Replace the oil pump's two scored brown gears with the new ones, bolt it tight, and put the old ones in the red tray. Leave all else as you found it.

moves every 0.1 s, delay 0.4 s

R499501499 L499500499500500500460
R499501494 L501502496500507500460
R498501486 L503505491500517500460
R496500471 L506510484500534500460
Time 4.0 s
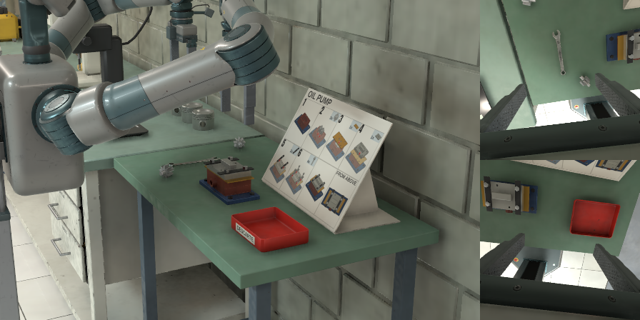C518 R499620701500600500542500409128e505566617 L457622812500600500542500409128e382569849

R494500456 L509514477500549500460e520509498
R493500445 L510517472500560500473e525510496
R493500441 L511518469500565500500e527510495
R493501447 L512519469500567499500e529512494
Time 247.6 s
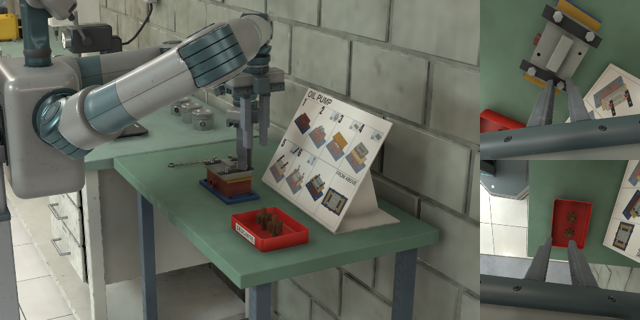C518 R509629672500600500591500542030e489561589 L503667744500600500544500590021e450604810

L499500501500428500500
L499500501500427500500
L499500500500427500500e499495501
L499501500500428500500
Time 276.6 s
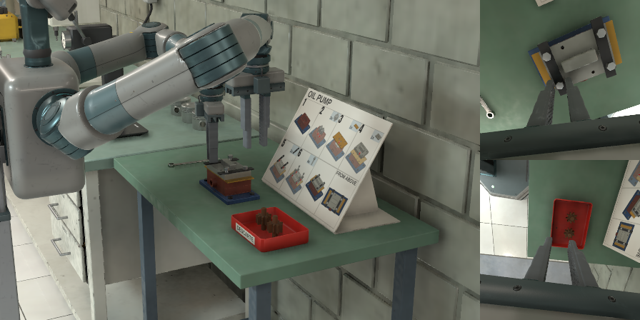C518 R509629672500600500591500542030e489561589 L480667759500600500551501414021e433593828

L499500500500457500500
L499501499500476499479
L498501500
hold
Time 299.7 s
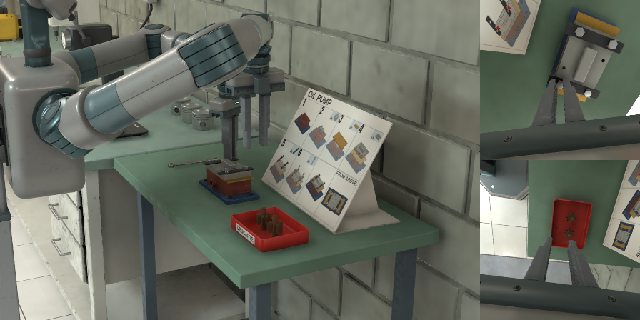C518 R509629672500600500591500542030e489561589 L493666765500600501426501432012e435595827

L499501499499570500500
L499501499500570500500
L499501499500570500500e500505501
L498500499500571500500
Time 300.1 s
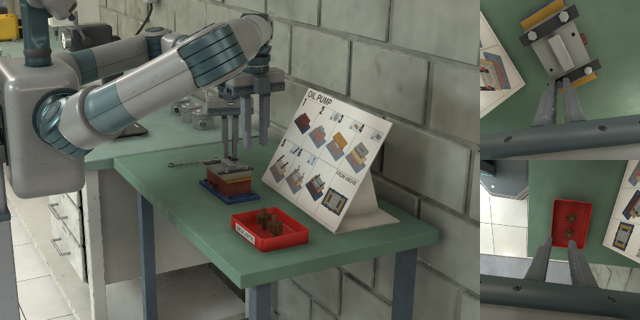C518 R510629672500600500591500542030e489561589 L493666765500600501400500508012e435597827

L498501499499571500500
L498501499499570500500e500506501
L498501499499570500500
L498501499500558500500
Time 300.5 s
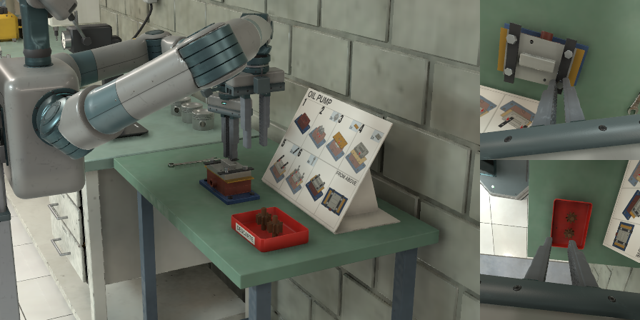C518 R510629672500600500591500542030e489561589 L493666765501600500447500585012e435599827

L498500499500536500500
hold
hold
hold
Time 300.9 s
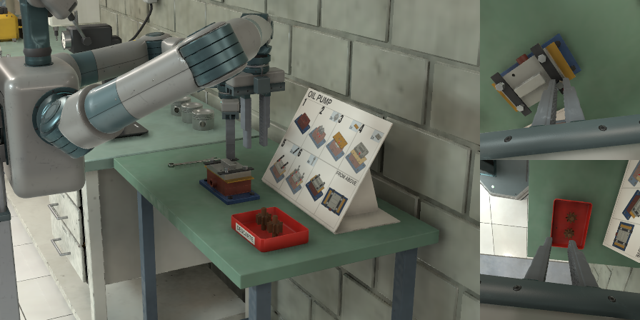C518 R509629672500600500591500542030e489560589 L493666765501600500524500597012e435601827

hold
L498500500500500500510
L498500500500500500509
hold
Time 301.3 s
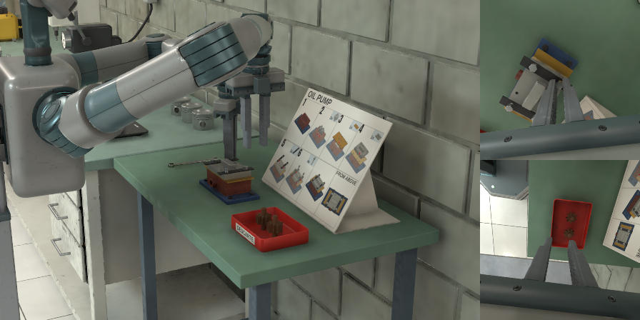C518 R510629672500600500591500542030e489560589 L493666765501600500537500593012e435602827

hold
L499501500500487500500
L499501500500464500500e500495499
L499501500500443500500
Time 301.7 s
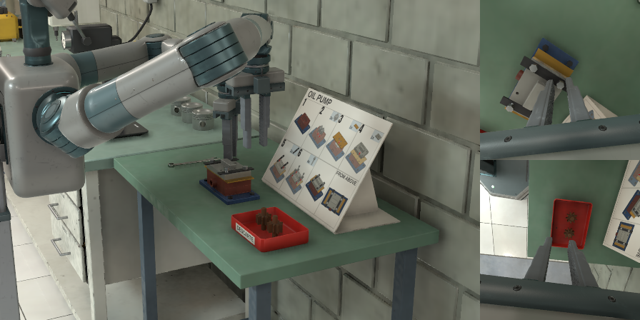C518 R509629672500600500591500542030e489560589 L493666765500600500537500593021e435602827

L499500500500432500500
L499500500500428500500e500493499
L499500500500427500500
L499501500500427500500
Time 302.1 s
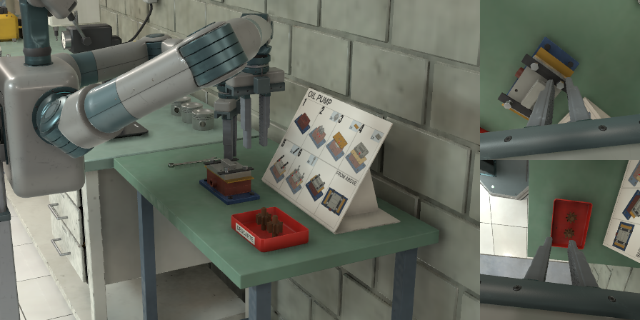C518 R509629672500600500591500542030e489561589 L493666765500600500516500599021e435601827

L499501500500428500500e500493499
L499501501500428500500
L499500501500427500500
L499500500500427500500
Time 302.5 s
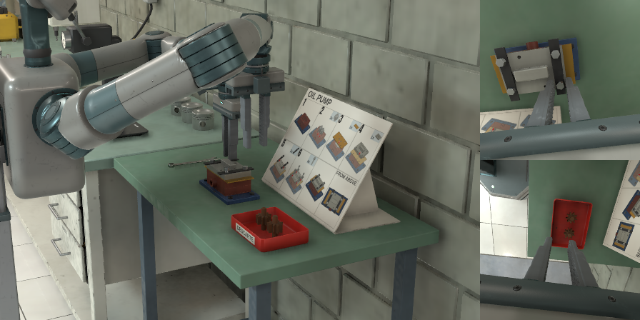C518 R509629672500600500591500542030e489561589 L493666765500600500437500578021e435599827

L499500500500427500500e500494499
L499501500500428500500
L499501500500427500500e500490498
L498501500500427500500
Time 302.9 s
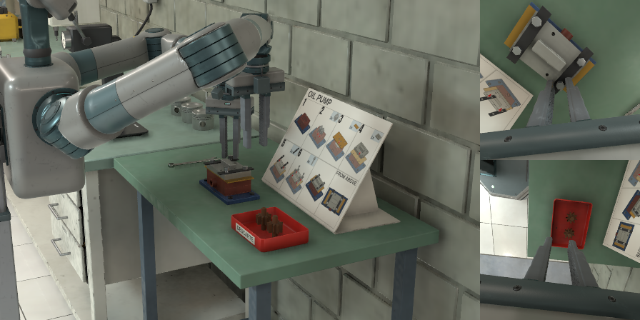C518 R509629672500600500591500542030e489561589 L493666765500600500400500503021e435597827

L499500500500427500500
L499500500500428500500e500492498
L499500500500428500500
L499500500500427500500
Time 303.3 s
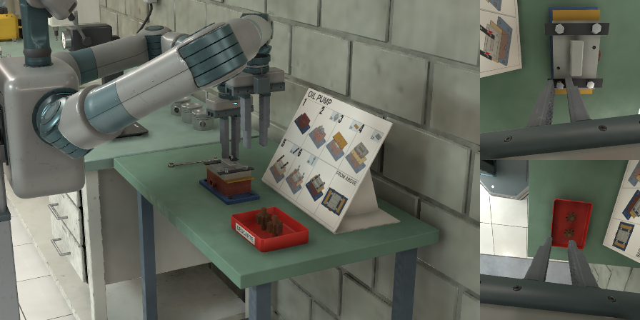C518 R509629672500600500591500542030e489561589 L493666765500600500432500427021e435594827

L499500500500427500500e500491498
L499500500500427500500
L499500500500428500500e499488498
L498501500500428500500
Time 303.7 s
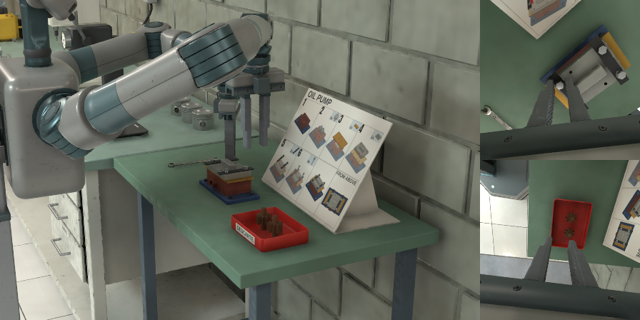C518 R509629672500600500591500542030e489561589 L493666765500600500510500401021e435592826

L499500500500431500500
L498501500500437500500e499491498
L499501500500451500500
L499500500500471500500
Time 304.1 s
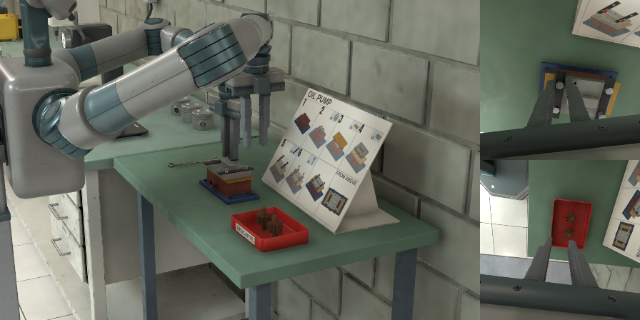C518 R509629672500600500591500542030e489561589 L493666765500600500587500452021e435589825

L499500500500488500479
hold
hold
hold
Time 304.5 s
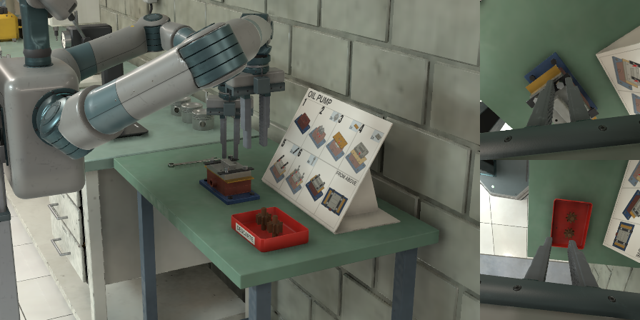C518 R509629672500600500591500542030e489561589 L493666765499600500599501511021e435586825

L499501500500511500500
L499501500500533500500
L499501500499556500500e501509502
L499501500499569500500
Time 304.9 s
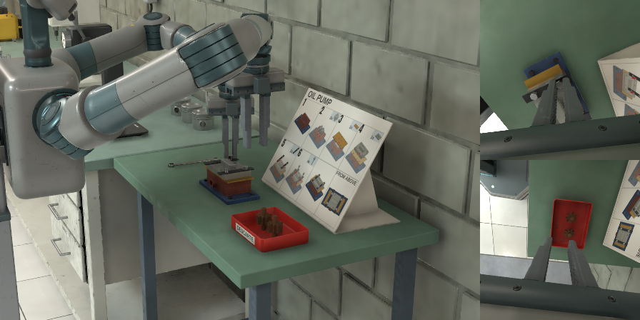C518 R510629672500600500591500542030e489561589 L493666765499600500599501514012e435586825

L499501500499573500500
L499501500500574499500e500510503
L499501500500574499500
L499501500500573500500e500507502
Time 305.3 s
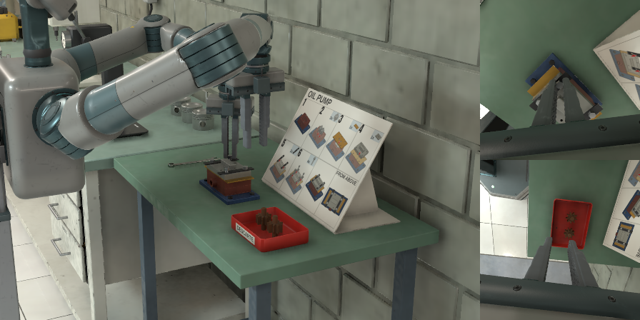C518 R509629672500600500591500542030e489561589 L493666765499600500593501463012e435588825

L499501500500571500500
L499501500500570500500e501505500
L499501500500570500500
L499501500500571500500
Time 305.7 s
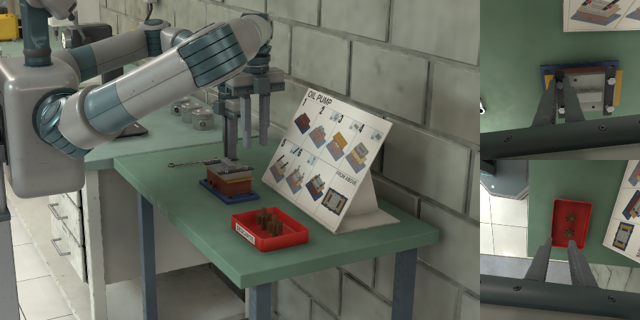C518 R509629672500600500591500542030e489561589 L493666765500600500532500405012e435592826

L499501500500571500500
L499501499499571500500e500506501
L499501499499571500500
L499501499500571500500
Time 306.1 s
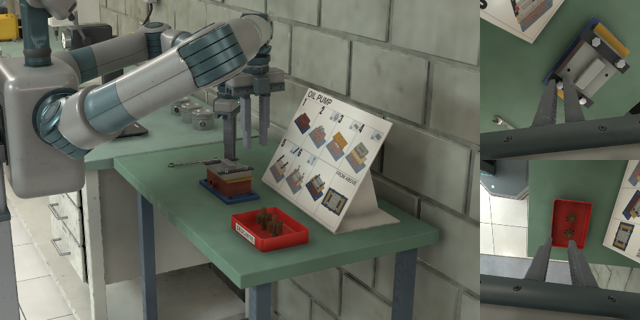C518 R509629672500600500591500542030e489561589 L493666765500600501452501412012e435594826

L499501499500570500500
L499501499500570500500e500505501
L499501499499570500500
L499501499499571500500
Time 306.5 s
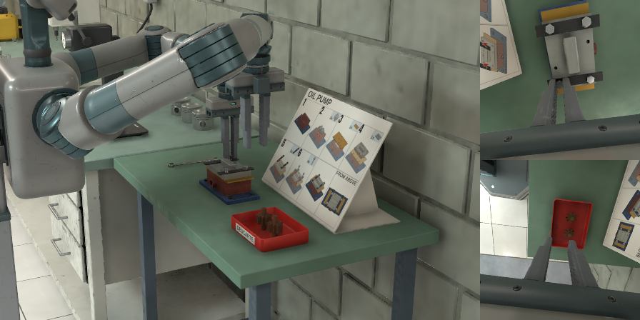C518 R509629672500600500591500542030e489561589 L493666765500600500403500477012e435597827

L499501499499571500500
L498501499500571500500e500506501
L498501499500571500500
L498501499500571500500e500502500
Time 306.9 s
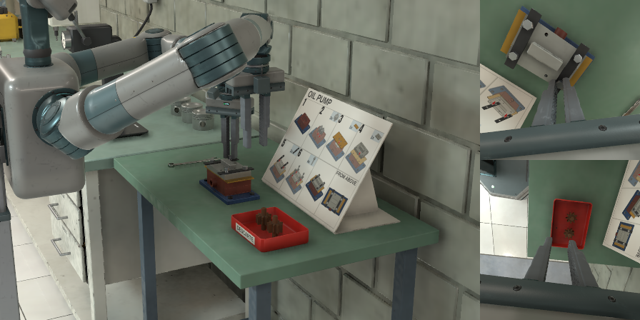C518 R509629672500600500591500542030e489561589 L493666765500600500417500556012e435599827

L498501499499571500500
L498501499499558500500
L498501499499536500500
hold
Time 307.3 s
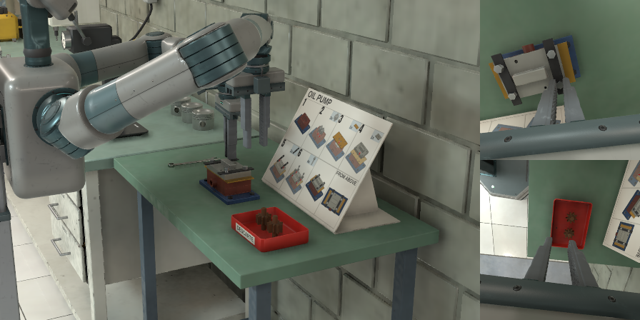C518 R510629672500600500591500542030e489561589 L493666765501600500486500599012e435601827

hold
hold
hold
L498501500500500501510
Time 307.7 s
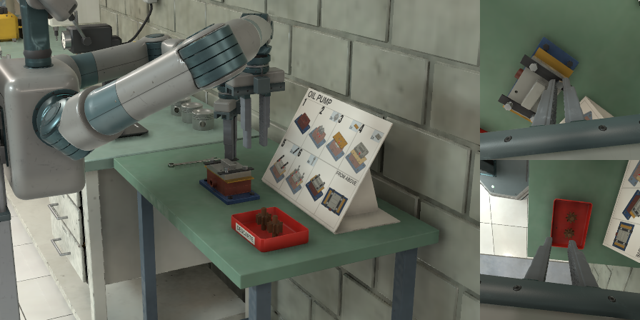C518 R510629672500600500591500542030e489561589 L493666765501600500537500593012e435602827

L498501500500500501509
hold
L499500500500499500500
L499500500500486500500
L499500500500464500500e500496500
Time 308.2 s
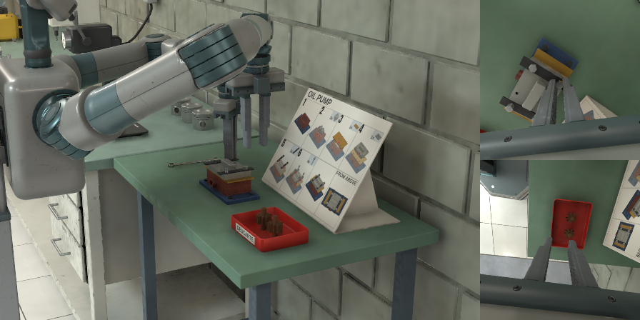C518 R509629672500600500591500542030e489561589 L493666765500600500538500593021e435602827

L499500500500443500500
L499500501500432500500e499491500
L499501501500428500500
L499501500500427500500
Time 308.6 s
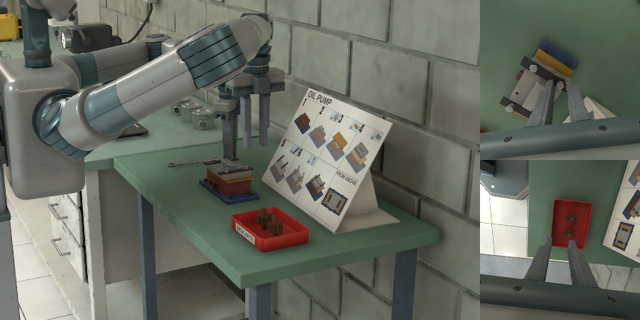C518 R509629672500600500591500542030e489561589 L493666765500600500531500595021e435602827

L499500499500427500500
L499501500501427500500e501493498
L499500500501428500500
L499501500501428500500
